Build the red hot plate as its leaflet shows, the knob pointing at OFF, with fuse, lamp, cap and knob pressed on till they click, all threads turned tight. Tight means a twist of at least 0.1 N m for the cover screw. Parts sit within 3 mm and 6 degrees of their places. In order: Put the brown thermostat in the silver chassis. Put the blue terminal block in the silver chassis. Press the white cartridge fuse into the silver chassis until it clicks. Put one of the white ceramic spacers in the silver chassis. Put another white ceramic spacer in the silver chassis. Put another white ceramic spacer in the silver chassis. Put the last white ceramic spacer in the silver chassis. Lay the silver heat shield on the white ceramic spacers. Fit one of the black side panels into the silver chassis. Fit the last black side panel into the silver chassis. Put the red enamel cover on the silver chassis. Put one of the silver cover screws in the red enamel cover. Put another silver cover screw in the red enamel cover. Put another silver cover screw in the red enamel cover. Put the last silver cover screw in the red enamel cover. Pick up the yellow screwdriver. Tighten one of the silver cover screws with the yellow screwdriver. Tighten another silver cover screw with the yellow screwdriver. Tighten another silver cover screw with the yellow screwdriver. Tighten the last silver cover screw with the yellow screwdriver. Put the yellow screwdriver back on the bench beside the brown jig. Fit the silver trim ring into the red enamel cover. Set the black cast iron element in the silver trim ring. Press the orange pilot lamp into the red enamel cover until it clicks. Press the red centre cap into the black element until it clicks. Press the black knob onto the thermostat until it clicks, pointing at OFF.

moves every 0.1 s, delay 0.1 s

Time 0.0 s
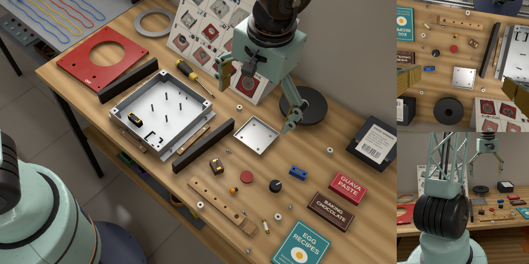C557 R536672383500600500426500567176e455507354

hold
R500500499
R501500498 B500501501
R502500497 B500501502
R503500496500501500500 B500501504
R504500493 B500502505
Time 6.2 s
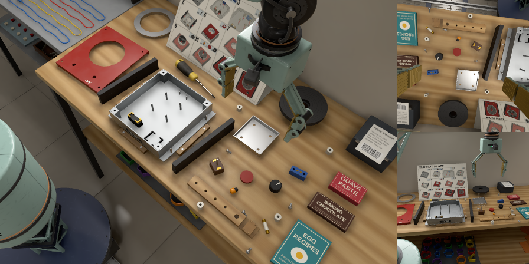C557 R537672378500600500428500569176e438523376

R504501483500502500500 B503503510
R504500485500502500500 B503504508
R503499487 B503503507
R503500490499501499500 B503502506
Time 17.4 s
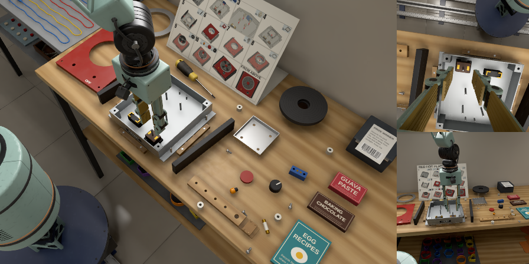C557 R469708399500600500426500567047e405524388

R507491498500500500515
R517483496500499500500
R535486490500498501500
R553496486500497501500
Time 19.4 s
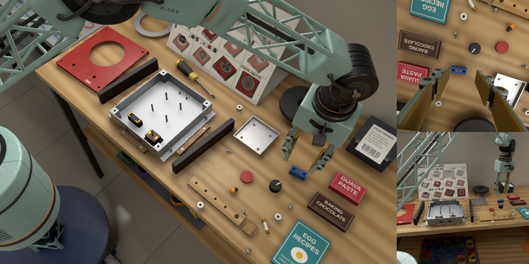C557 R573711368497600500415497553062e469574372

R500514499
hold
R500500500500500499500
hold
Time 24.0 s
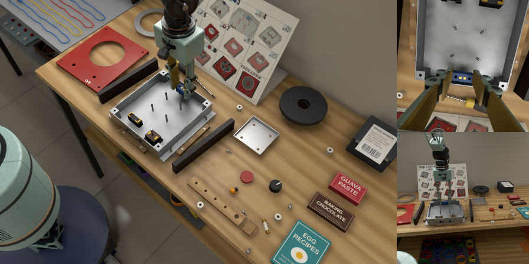C557 R489718440499600499426500568046e424538412

hold
R500505500
R500509500
R501512500
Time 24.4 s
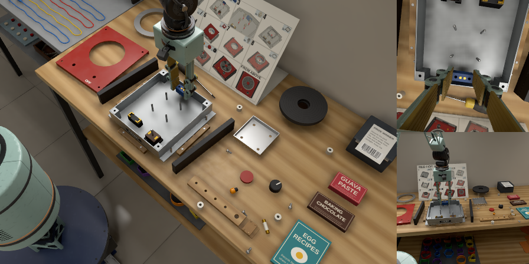C557 R489719440500600500426500568046e425539412

R500510500
R500506501501500499500
hold
hold
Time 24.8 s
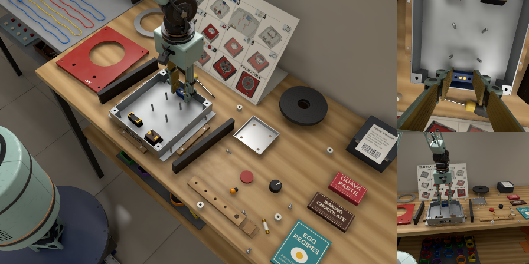C557 R489722440500600500426500568047e427540413

hold
R501501500500500500510
R501501500500500500509
hold
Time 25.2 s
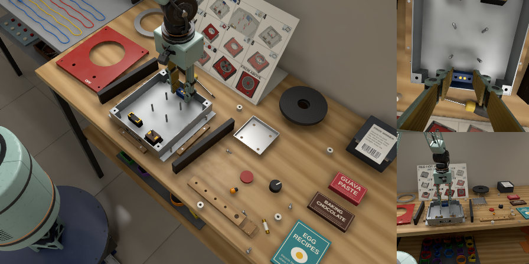C557 R489722440500600500426500567052e427540413

hold
R499494500
R500484500
R500477500
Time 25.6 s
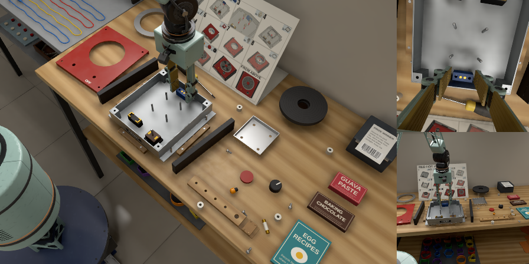C557 R489721440500600500426500568056e427540413

R500478500
R500485500
R500493500
hold
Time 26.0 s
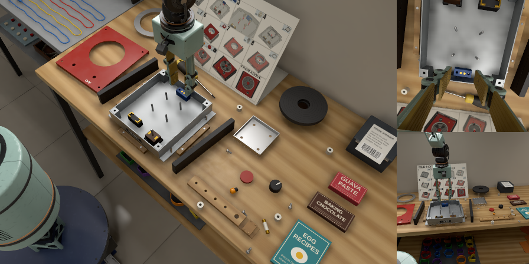C557 R489713440500600500426500568056e421536411

hold
hold
R504492494500501500490
R509486484500502500500
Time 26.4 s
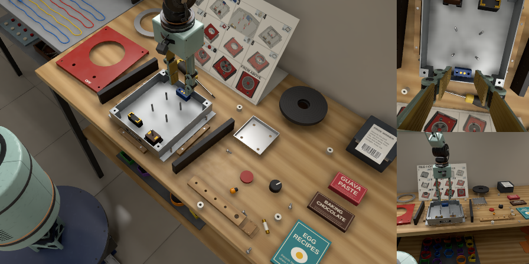C557 R489712439500600500426500568056e421536411

R517488467500505500500
R526497454500508500500
R530501445500509500500
R531501443500509500500
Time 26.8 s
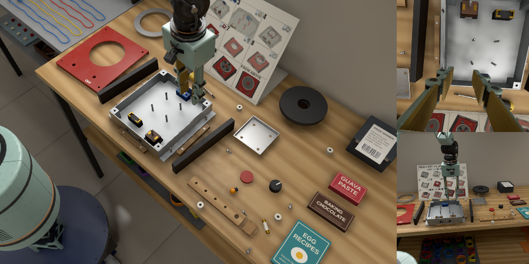C557 R498708423500600501433499574046e422535403

R532501442499509500500
R532501443498510499500
R531500443498510499500
R531500443498509499500
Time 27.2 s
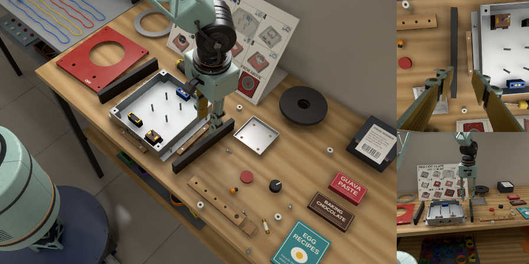C557 R509708401499600502442498582046e430538389

R532501442498509499500
R531500443497510499500
R531501442497510499500
R532501443497509498500
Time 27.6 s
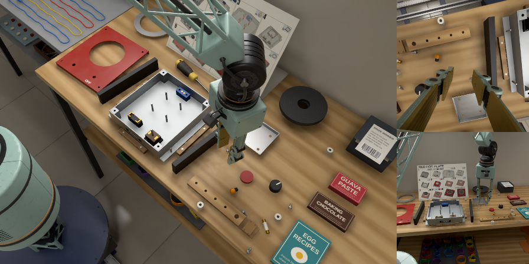C557 R524708373499600502457498590046e438543375

R532501443498509498500
R532500443498510499500
R531501443498510499500
R531503445498509499500
